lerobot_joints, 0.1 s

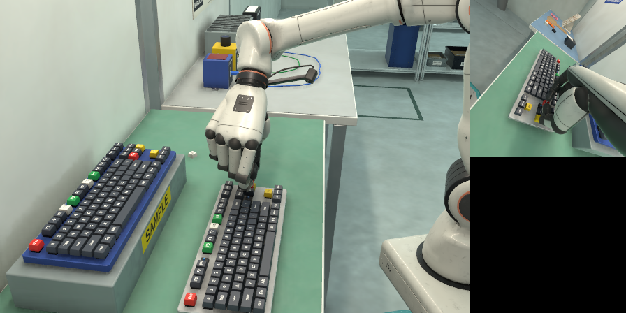R joints 34 3 107 13 92 -135, 492 -123 52, 3 3 -100, 48 88 4, 2, tips 25 50 155, 26 81 157, 9 64 89, -15 61 79, -31 60 72. Torso joints 322. Camera 680 687 564, -17 -86 -47, -98 20 0
{"j1.pos": 34.3, "j2.pos": 3.1, "j3.pos": 107.1, "j4.pos": 13.0, "j5.pos": 92.2, "j6.pos": -135.5, "grip.pos": 1, "thumb_x.pos": 24.7, "thumb_y.pos": 49.6, "thumb_z.pos": 154.6, "index_x.pos": 26.3, "index_y.pos": 80.8, "index_z.pos": 156.9, "middle_x.pos": 9.3, "middle_y.pos": 64.1, "middle_z.pos": 89.4, "ring_x.pos": -14.6, "ring_y.pos": 60.7, "ring_z.pos": 79.1, "little_x.pos": -31.2, "little_y.pos": 59.6, "little_z.pos": 72.0, "t1.pos": 321.5}

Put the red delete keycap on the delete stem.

{"j1.pos": 33.9, "j2.pos": 4.3, "j3.pos": 107.1, "j4.pos": 13.1, "j5.pos": 93.0, "j6.pos": -136.9, "grip.pos": 0, "thumb_x.pos": 25.6, "thumb_y.pos": 56.3, "thumb_z.pos": 151.7, "index_x.pos": 27.0, "index_y.pos": 75.1, "index_z.pos": 153.9, "middle_x.pos": 9.3, "middle_y.pos": 64.2, "middle_z.pos": 89.4, "ring_x.pos": -14.9, "ring_y.pos": 61.2, "ring_z.pos": 78.8, "little_x.pos": -30.5, "little_y.pos": 59.5, "little_z.pos": 72.0, "t1.pos": 321.5}
